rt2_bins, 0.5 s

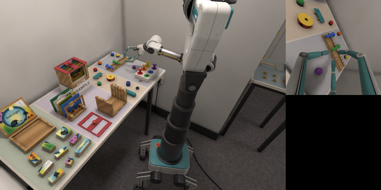R 407 -480 900, 73 -25 -64, 1 -93 38, 36, tips 0 -24 199, 21 12 200, -21 13 199. Base. Camera 180 680 1595, 5 -74 -68, -99 -11 4

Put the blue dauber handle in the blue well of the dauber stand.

0 196 137 113 155 183 117 203 128 128 128 128 128 128 128 128 128 128 128 128
